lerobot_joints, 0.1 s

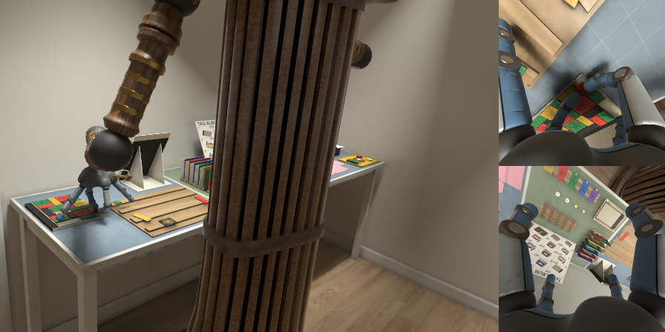R joints 78 77 -90 123 79 -97 -46, 534 -402 1246, 0 0 -100, 0 100 0, 195, tips 0 -110 179, 109 0 179, 0 109 179, -109 0 179. L joints -63 -28 53 103 22 -86 25, 429 358 829, 0 0 -100, -97 -24 0, 18, tips 0 19 163, 140 0 163, 0 -19 163, -140 0 163. Torso joints 610. Base. Camera -936 681 1470, 77 -56 -29, -56 -82 11
{"right_j1.pos": 78.3, "right_j2.pos": 77.2, "right_j3.pos": -90.1, "right_j4.pos": 123.4, "right_j5.pos": 79.2, "right_j6.pos": -96.8, "right_j7.pos": -45.5, "right_grip.pos": 100, "right_thumb_x.pos": 0.0, "right_thumb_y.pos": -109.6, "right_thumb_z.pos": 178.9, "right_index_x.pos": 109.4, "right_index_y.pos": 0.0, "right_index_z.pos": 179.0, "right_middle_x.pos": 0.0, "right_middle_y.pos": 109.4, "right_middle_z.pos": 179.0, "right_ring_x.pos": -109.4, "right_ring_y.pos": 0.0, "right_ring_z.pos": 179.0, "left_j1.pos": -62.5, "left_j2.pos": -28.1, "left_j3.pos": 53.1, "left_j4.pos": 103.2, "left_j5.pos": 22.2, "left_j6.pos": -85.7, "left_j7.pos": 25.3, "left_grip.pos": 9, "left_thumb_x.pos": 0.0, "left_thumb_y.pos": 18.7, "left_thumb_z.pos": 163.1, "left_index_x.pos": 139.6, "left_index_y.pos": 0.0, "left_index_z.pos": 163.1, "left_middle_x.pos": -0.2, "left_middle_y.pos": -18.8, "left_middle_z.pos": 162.6, "left_ring_x.pos": -139.6, "left_ring_y.pos": 0.0, "left_ring_z.pos": 163.0, "t1.pos": 610.0, "forward.pos": 0.0, "left.pos": 0.0, "turn_left.pos": 0.0}

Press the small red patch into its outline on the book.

{"right_j1.pos": 78.3, "right_j2.pos": 77.2, "right_j3.pos": -90.1, "right_j4.pos": 123.4, "right_j5.pos": 79.3, "right_j6.pos": -96.8, "right_j7.pos": -45.5, "right_grip.pos": 100, "right_thumb_x.pos": 0.0, "right_thumb_y.pos": -109.6, "right_thumb_z.pos": 178.9, "right_index_x.pos": 109.4, "right_index_y.pos": 0.0, "right_index_z.pos": 179.0, "right_middle_x.pos": 0.0, "right_middle_y.pos": 109.4, "right_middle_z.pos": 179.0, "right_ring_x.pos": -109.4, "right_ring_y.pos": 0.0, "right_ring_z.pos": 179.0, "left_j1.pos": -62.5, "left_j2.pos": -27.8, "left_j3.pos": 52.9, "left_j4.pos": 102.0, "left_j5.pos": 21.9, "left_j6.pos": -84.7, "left_j7.pos": 25.0, "left_grip.pos": 7, "left_thumb_x.pos": 0.0, "left_thumb_y.pos": 17.5, "left_thumb_z.pos": 163.0, "left_index_x.pos": 139.6, "left_index_y.pos": 0.0, "left_index_z.pos": 163.2, "left_middle_x.pos": -0.2, "left_middle_y.pos": -16.7, "left_middle_z.pos": 161.2, "left_ring_x.pos": -139.6, "left_ring_y.pos": 0.0, "left_ring_z.pos": 163.1, "t1.pos": 610.0, "forward.pos": 0.1, "left.pos": -0.1, "turn_left.pos": 0.0}
